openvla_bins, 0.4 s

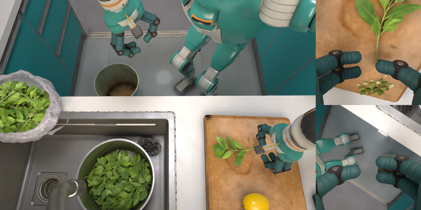R -41 -157 536, 28 34 90, -81 58 3, 20, tips 0 -19 129, 12 18 130, -12 18 130. L 302 131 583, 1 39 92, -22 -90 38, 18, tips 0 18 130, 12 -17 130, -12 -17 130. Camera 1481, -4 -37 -93

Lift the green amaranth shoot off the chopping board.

128 128 128 128 128 128 40 128 128 128 128 128 128 128 128 128 123 127 153 128 128 128 28 128 127 127 128 130 128 128 130 128
